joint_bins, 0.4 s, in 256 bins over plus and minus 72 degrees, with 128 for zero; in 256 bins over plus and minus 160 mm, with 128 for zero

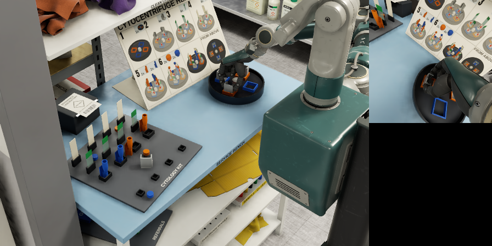R joints 89 74 -111 89 110 -33 -6, 546 -348 53, -8 25 -97, 97 22 -3, 17, tips 16 24 124, 15 67 125, 7 45 63, -11 43 56, -22 42 51. Torso joints 692. Base. Camera -343 834 1113, 52 -56 -64, -74 -68 0

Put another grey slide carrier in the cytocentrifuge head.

128 128 128 128 128 128 128 41 127 117 130 127 138 130 128 128 128 128 128 128 128 128 128 128 128 128 128
